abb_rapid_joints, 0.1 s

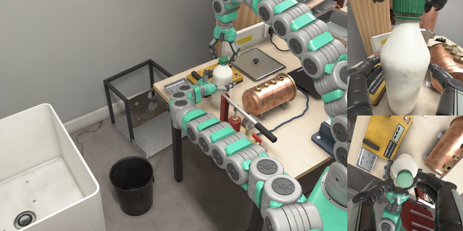R joints 33 17 -7 9 9 32 146, 691 -477 249, 0 0 -100, -98 -21 0, 49, tips 0 -34 145, 12 32 147, -12 32 147. L joints -43 31 10 3 86 24 -13, 690 -475 139, -12 -98 -17, -99 12 0, 98, tips 0 58 145, 12 -57 147, -12 -57 147. Camera 28 722 1176, 46 -58 -68, -81 -59 -4
T_ROB_R: MoveAbsJ [32.8,16.7,-6.8,8.6,8.8,31.6,146.2], vmax, fine, tool0;
T_ROB_R: g_MoveTo 49.2;
T_ROB_R: Set_thumb [0.0,-33.9,145.5];
T_ROB_R: Set_index [11.5,32.4,147.0];
T_ROB_R: Set_middle [-11.5,32.4,147.0];
T_ROB_L: MoveAbsJ [-43.1,31.3,10.2,3.0,85.6,24.3,-13.1], vmax, fine, tool0;
T_ROB_L: g_MoveTo 98.5;
T_ROB_L: Set_thumb [0.0,58.3,145.0];
T_ROB_L: Set_index [11.5,-57.3,146.6];
T_ROB_L: Set_middle [-11.5,-57.3,146.6];

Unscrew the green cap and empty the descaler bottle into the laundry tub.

T_ROB_R: MoveAbsJ [32.6,16.8,-6.7,8.9,8.6,31.2,149.3], vmax, fine, tool0;
T_ROB_R: g_MoveTo 50.2;
T_ROB_R: Set_thumb [0.0,-34.4,145.5];
T_ROB_R: Set_index [11.5,32.9,147.1];
T_ROB_R: Set_middle [-11.5,32.9,147.1];
T_ROB_L: MoveAbsJ [-43.2,31.4,10.2,3.0,85.8,24.2,-13.3], vmax, fine, tool0;
T_ROB_L: g_MoveTo 98.6;
T_ROB_L: Set_thumb [0.0,59.0,144.9];
T_ROB_L: Set_index [11.5,-57.3,146.4];
T_ROB_L: Set_middle [-11.5,-57.3,146.4];
